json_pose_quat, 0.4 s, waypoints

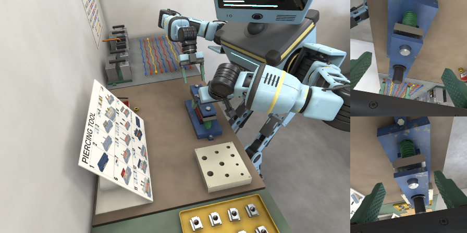R 382 -105 149, 20 52 -83, -94 35 0, 77. L 467 109 182, -18 -53 -83, 94 -35 2, 110. Camera 885 596 681, -36 -66 -66, -85 53 -7
{"right": {"position": [0.382, -0.105, 0.149], "rotation": [0.239, -0.545, 0.787, 0.164], "gripper": 0.077}, "left": {"position": [0.467, 0.109, 0.182], "rotation": [0.175, 0.787, 0.544, -0.234], "gripper": 0.110}}

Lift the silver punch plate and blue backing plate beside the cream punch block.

{"right": {"position": [0.387, -0.080, 0.109], "rotation": [0.253, -0.540, 0.784, 0.172]}, "left": {"position": [0.453, 0.092, 0.111], "rotation": [0.163, 0.788, 0.544, -0.238], "gripper": 0.077}}
